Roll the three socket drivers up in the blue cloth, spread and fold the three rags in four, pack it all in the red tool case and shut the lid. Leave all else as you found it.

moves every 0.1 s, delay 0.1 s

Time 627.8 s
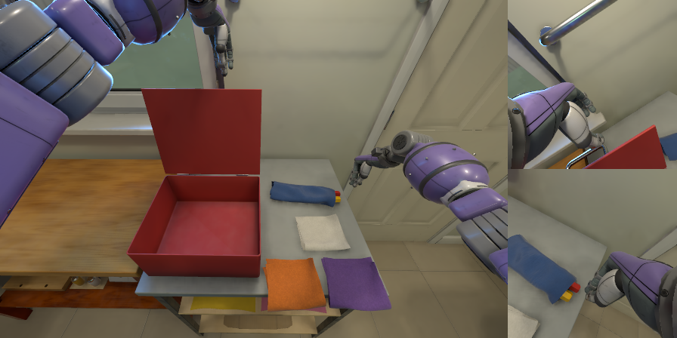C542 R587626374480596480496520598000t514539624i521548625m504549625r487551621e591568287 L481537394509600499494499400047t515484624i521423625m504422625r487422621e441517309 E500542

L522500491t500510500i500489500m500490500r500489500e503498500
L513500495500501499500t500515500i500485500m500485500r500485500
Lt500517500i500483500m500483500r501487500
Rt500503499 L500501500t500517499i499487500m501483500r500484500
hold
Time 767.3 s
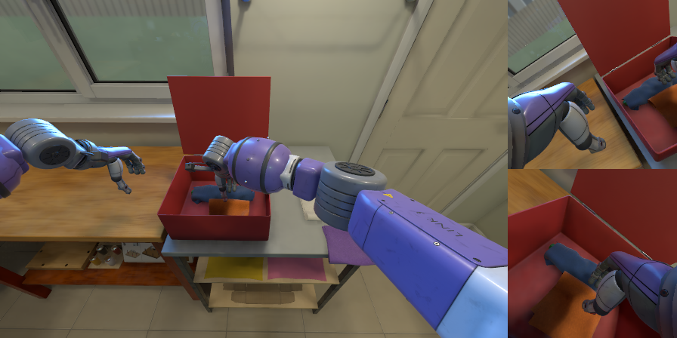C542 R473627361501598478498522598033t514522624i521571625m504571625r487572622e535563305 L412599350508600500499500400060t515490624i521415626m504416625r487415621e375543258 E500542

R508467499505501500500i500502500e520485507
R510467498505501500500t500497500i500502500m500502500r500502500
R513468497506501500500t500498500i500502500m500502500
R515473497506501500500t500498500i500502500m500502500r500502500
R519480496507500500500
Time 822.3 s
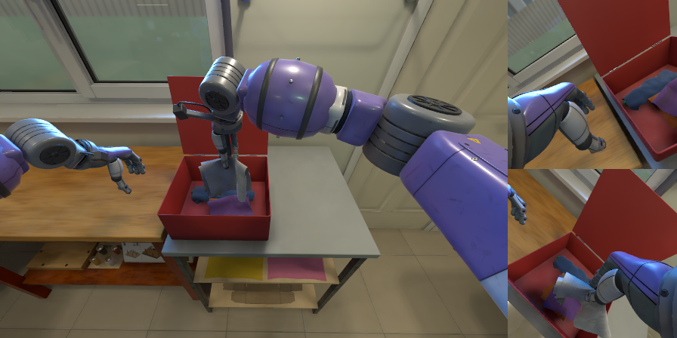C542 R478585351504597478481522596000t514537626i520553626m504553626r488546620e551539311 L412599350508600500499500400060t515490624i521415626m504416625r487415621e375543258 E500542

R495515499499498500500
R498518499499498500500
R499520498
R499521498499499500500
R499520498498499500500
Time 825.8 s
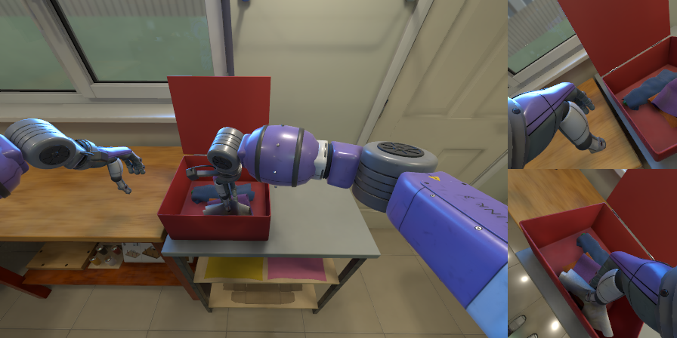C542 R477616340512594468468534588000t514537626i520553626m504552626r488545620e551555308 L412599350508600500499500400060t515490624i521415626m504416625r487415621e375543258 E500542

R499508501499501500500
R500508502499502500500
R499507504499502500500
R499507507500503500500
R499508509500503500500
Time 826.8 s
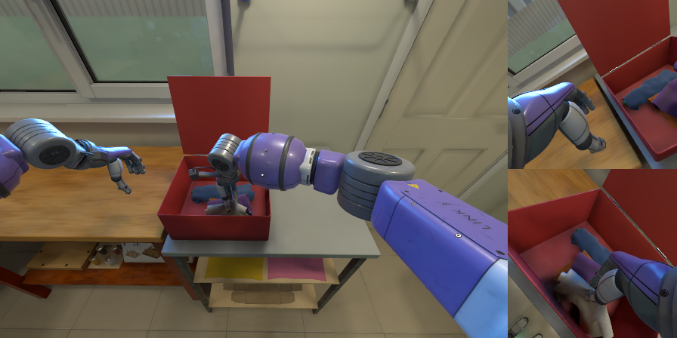C542 R476625346510593463476538590000t514537626i520553626m504552626r488545620e544559307 L412599350508600500499500400060t515490624i521415626m504416625r487415621e375543258 E500542

R499510512499503499500
R499508510499503499500
R499507508500503500500
hold
hold
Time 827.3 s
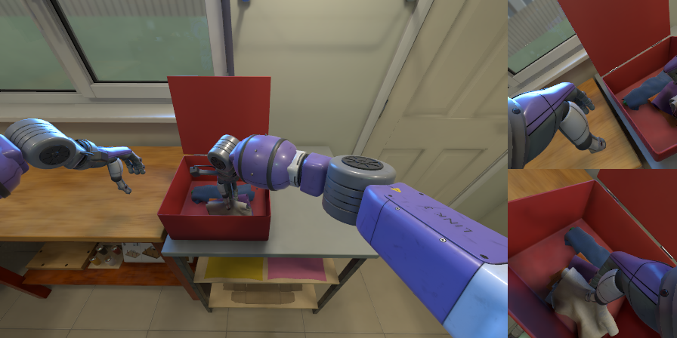C542 R476629352508592462482539590000t514537626i520553626m504552626r488545620e538561306 L412599350508600500499500400060t515490624i521415626m504416625r487415621e375543258 E500542

hold
R500500501
hold
hold
hold
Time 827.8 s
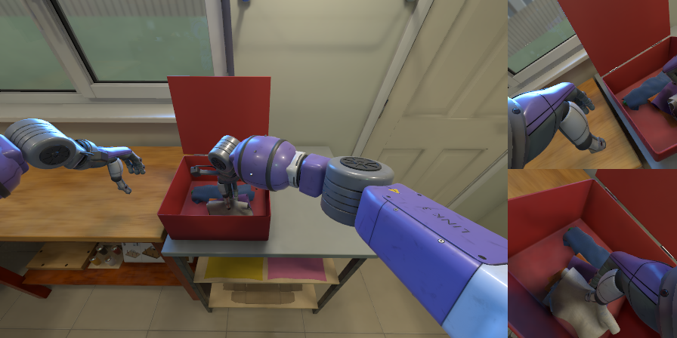C542 R476630352508592462482539591000t514537626i520553626m504552626r488545620e538561306 L412599350508600500499500400060t515490624i521415626m504416625r487415621e375543258 E500542

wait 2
R500502503
R500504506
R499506509
R500506510501500500500
R499506510
R500506509501500500500
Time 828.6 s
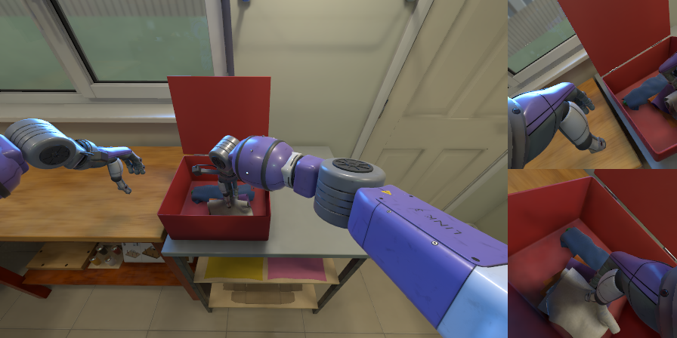C542 R475632355508592462482538591000t514537626i520553626m504552626r488545620e534561305 L412599350508600500499500400060t515490624i521415626m504416625r487415621e375543258 E500542

R499506508502500501500
R500505508503500501500
R500504508503500500500
R500504507503500500500
R499503505503500501500
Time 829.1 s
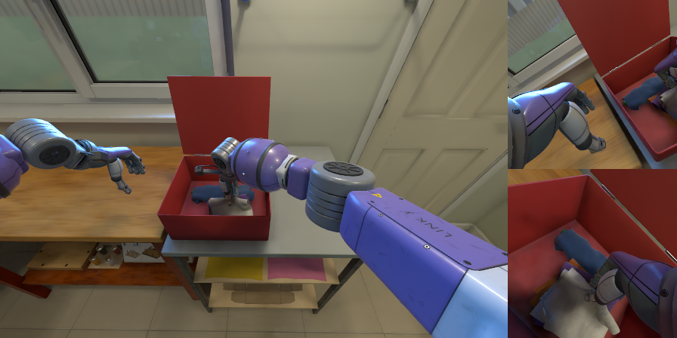C542 R475634360507594466482535592000t514537626i520553626m504552626r488545620e531562304 L412599350508600500499500400060t515490624i521415626m504416625r487415621e375543258 E500542

R499502504
R500501502501500500500
hold
hold
hold
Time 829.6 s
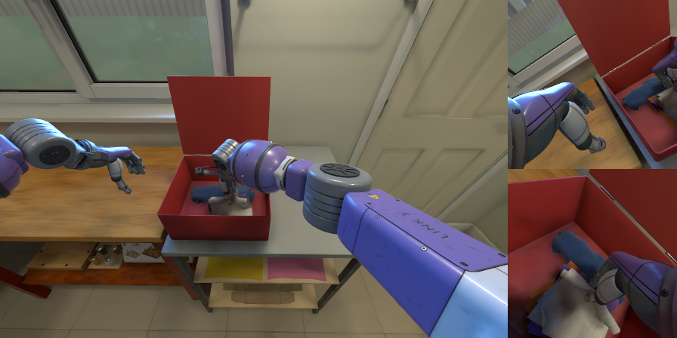C542 R475635362507595468482532593000t514537626i520553626m504552626r488545620e530563304 L412599350508600500499500400060t515490624i521415626m504416625r487415621e375543258 E500542

R500500500500499500500t502523492i500486495m501494497r500501500
R500500500500498500500t502515495i501491497m501496498r500504501
R500500500500498500500t501501498i501503499m500505499r500507500
R500500500500498500500t500503498i500501499m500500499r500507501
R499500500500497500500t500498499i499507499m500506499r500512501
Rt500499500i500505499m500502500r500507501
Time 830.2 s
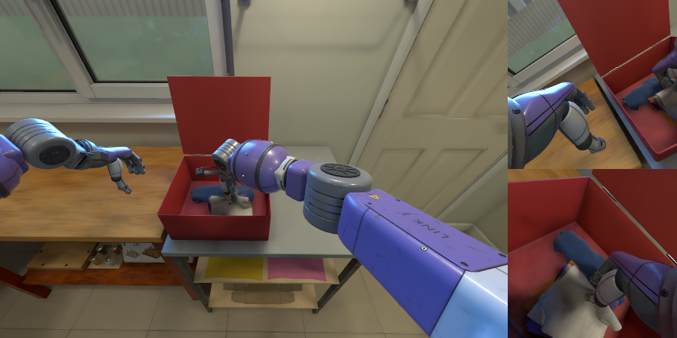C542 R475635362508595469479532592002t515538624i521555626m504555625r487553621e530563304 L412599350508600500499500400060t515490624i521415626m504416625r487415621e375543258 E500542

R500499500500498500500t500493500i500509499m500508500r500508500
R500498500500498500500t500497500i500503500m500502500r500502500
R500496501t500493500i500506501m500507500r500506500
R500495500t500497500i500501501m500502500r500503500
R500495500t500492500i500506500m500507500r500508500
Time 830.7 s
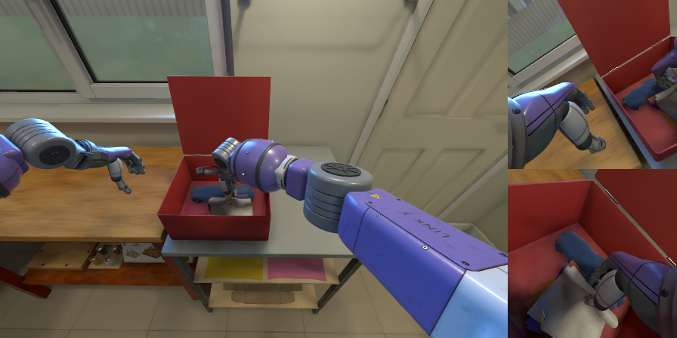C542 R475634362509595469476532591017t515531624i521564626m504563625r487563622e530562304 L412599350508600500499500400060t515490624i521415626m504416625r487415621e375543258 E500542

R500495501t500498500i500501500m500501500r500502500e503495503
R500495502501500501500t500494500i500505500m500506500r500505500e504494503
R501494502502501501500t500499500i500502500m500502500r500501500
R500491502t500496500i500504500m500504500r500504500
R501492500502501500500t500498500r500502500
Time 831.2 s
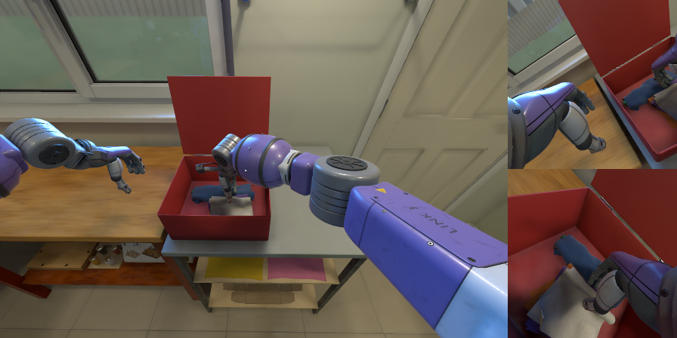C542 R475631363508595471476530592028t515525624i521568626m504569625r487569622e532560306 L412599350508600500499500400060t515490624i521415626m504416625r487415621e375543258 E500542

R499487500503502500500
R500483499503503501500
R500482498502504501500
R500485497501503500500
R500490499501502500500
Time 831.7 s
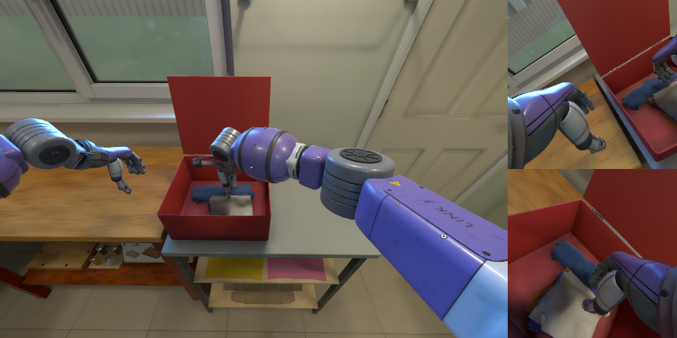C542 R475624362505596474480526594032t515524624i521570626m504570625r487571622e537558307 L412599350508600500499500400060t515490624i521415626m504416625r487415621e375543258 E500542

hold
hold
R504502496499501499500t500501500i500499500r500498500
R509504491498503499500t501505499i500496499m500498499r500496500
R514506488497505499500t500503500i500497500m500498500r500498500
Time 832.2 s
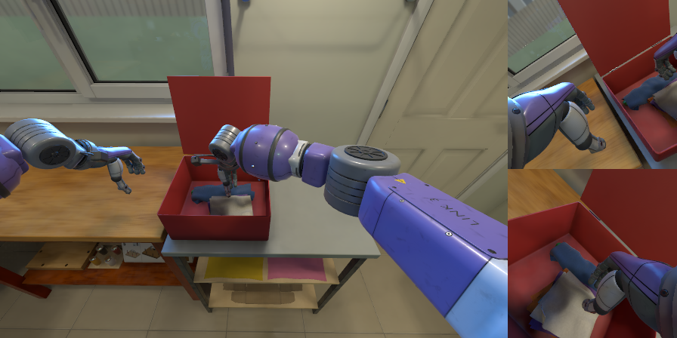C542 R476623361506596474482526595031t515524624i521570626m504570625r487570622e539557308 L412599350508600500499500400060t515490624i521415626m504416625r487415621e375543258 E500542

R515507488496505499500t500502500m500499500r500496500
R514509488496505499500t500506499i500497499m500498500
R512510488496505499500t500503500i500496500m500496500r500496500
R511511489497505498500t500503500m500495500
R510512489497505498500t500501501i500497501m500496501r500498500
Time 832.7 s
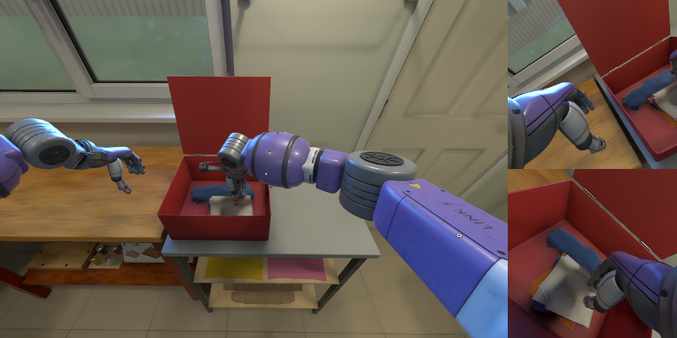C542 R483627355505595468492532594020t515530624i521565625m504566625r487564622e546559307 L412599350508600500499500400060t515490624i521415626m504416625r487415621e375543258 E500542

R509513491497504499500t500502500i500499500m500499500
R508514492497504499500t501508498i500495498m500498499r500499500
R506513494498503499500t500501500i500498500m500499500
R505512496498502499500t500505499i500496499m500497499
R503512498499501500500t500508498i500494499m500496499
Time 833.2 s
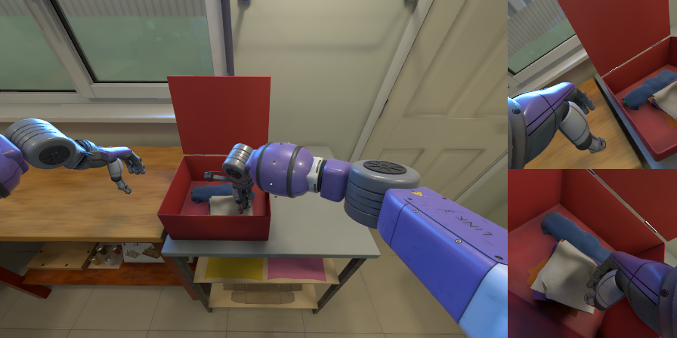C542 R487634350504593464499537593012t516534624i521561625m504563625r487563622e548563306 L412599350508600500499500400060t515490624i521415626m504416625r487415621e375543258 E500542

R501511499t500498501i500502500m500499500e498502499
R500511500i500504501m500501501
R500510501
R500510499
R500508500
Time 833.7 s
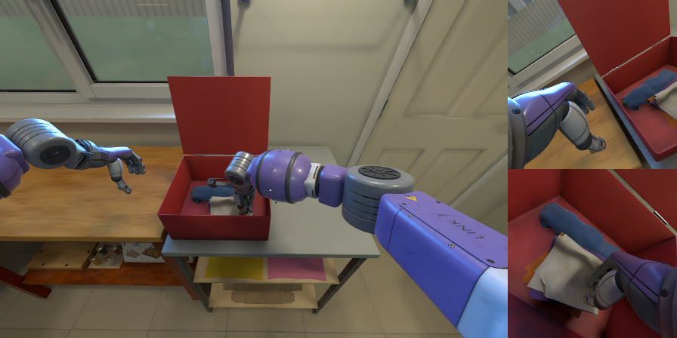C542 R488640350504593463499537593014t515533624i521562625m504562625r487563622e547565305 L412599350508600500499500400060t515490624i521415626m504416625r487415621e375543258 E500542

R500506500
R500505500
hold
hold
hold
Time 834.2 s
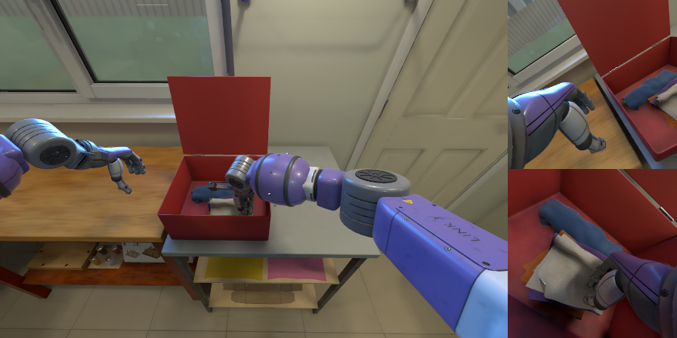C542 R487642350504593463499537593014t515533625i521561625m504562625r487563622e547566304 L412599350508600500499500400060t515490624i521415626m504416625r487415621e375543258 E500542

hold
R500502500
R500503500
R500504500
R500504500
Ri500502501
Ri500503501
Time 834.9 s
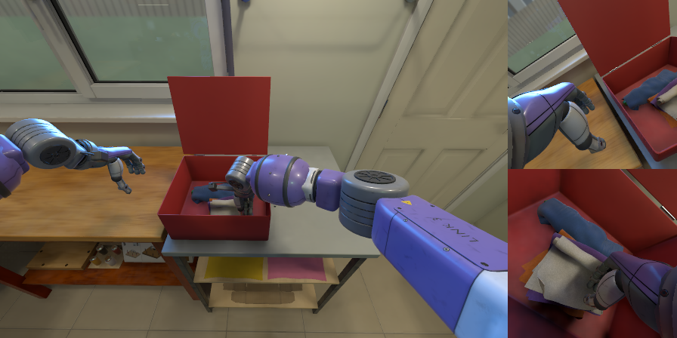C542 R487643350504593463499537593013t515533625i521560625m504561625r487563622e546567304 L412599350508600500499500400060t515490624i521415626m504416625r487415621e375543258 E500542

Rm500502501
Ri500505502
hold
R500502497m500503501
R501502494i501506502
R501503492i501506501
R501503491
R500504490
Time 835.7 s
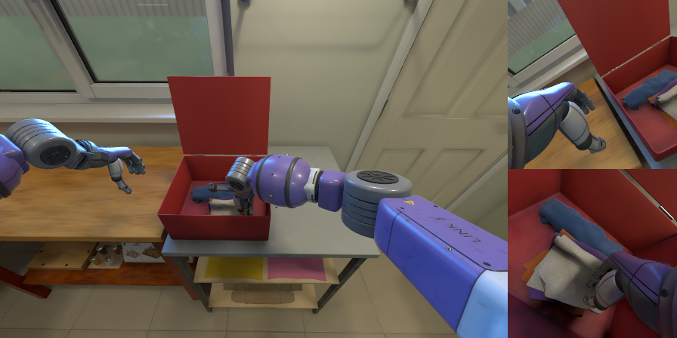C542 R488642349503593464499536593015t515532625i521563626m504563626r487563622e548567304 L412599350508600500499500400060t515490624i521415626m504416625r487415621e375543258 E500542

R500504489
R500504489i500501500m500499500
R500505490i500500499m500499499
R500505492i500499500m500498499
Ri500499500
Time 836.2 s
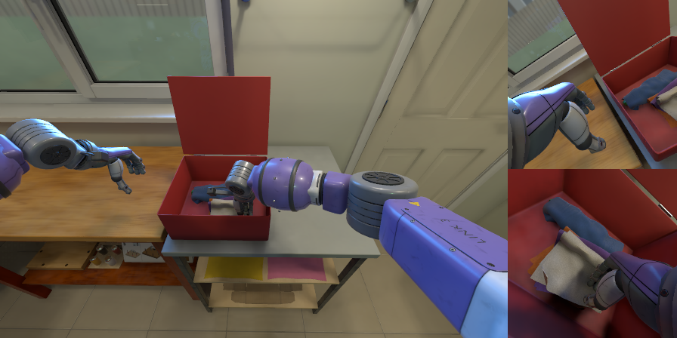C542 R487642346503593464499536593016t515532625i521564625m504563626r487563622e550567304 L412599350508600500499500400060t515490624i521415626m504416625r487415621e375543258 E500542

hold
R500503496i500499501
R500500497
R500496498
R499490499
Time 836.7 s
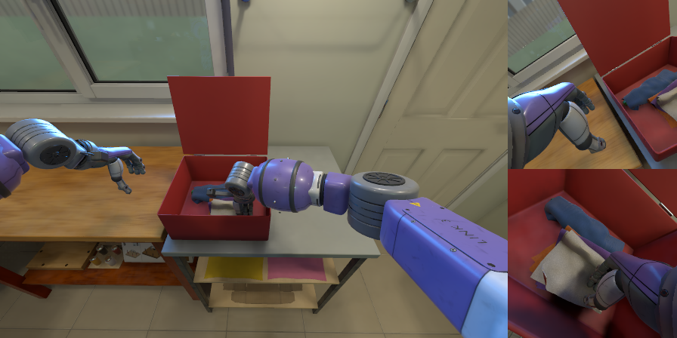C542 R487642345504593464499536593015t515532625i521562626m504562625r487563622e550567304 L412599350508600500499500400060t515490624i521415626m504416625r487415621e375543258 E500542

R498484501
R496479504i500499499
R494478505e496486506
R492479505
R492482505
